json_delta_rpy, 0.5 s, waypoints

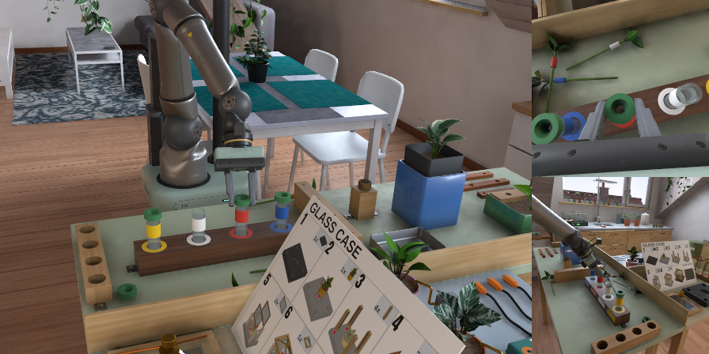R 548 15 132, 57 -10 -81, -17 -99 1, 37. Camera 1649 -369 711, -85 34 -41, 35 93 4

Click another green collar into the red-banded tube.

{"arm": {"position": {"x": 0.0, "y": -0.1, "z": -5.9}, "rotation": {"roll": 0.3, "pitch": 0.4, "yaw": 0.0}, "grip": 0.49}}
